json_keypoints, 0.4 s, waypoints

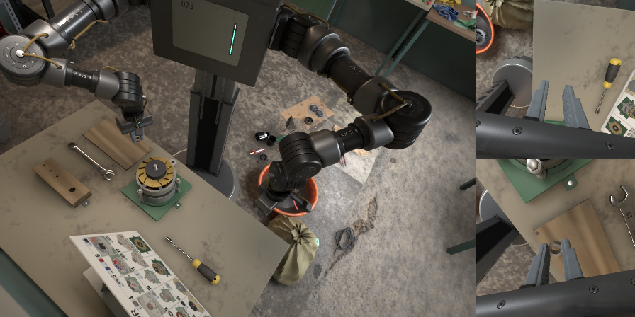R 296 -181 113, 0 0 -100, 78 -62 0, 18. L 480 320 232, 0 -1 -100, 88 -48 1, 22. Base. Camera 860 194 973, -58 0 -81, -25 95 18
{"right": {"points": [295.7, -181.3, 232.9, 281.1, -169.5, 112.9, 311.0, -193.1, 113.0]}, "left": {"points": [479.7, 321.0, 352.0, 498.6, 310.2, 232.1, 461.6, 330.3, 231.9]}, "base": [0.0, 0.0, 0.000]}

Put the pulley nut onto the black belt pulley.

{"right": {"points": [339.3, -134.7, 272.9, 329.6, -135.4, 152.8, 349.6, -134.1, 152.9]}, "left": {"points": [479.7, 320.9, 352.0, 498.8, 310.2, 232.2, 461.8, 330.2, 231.8]}, "base": [-0.1, 0.0, 0.000]}
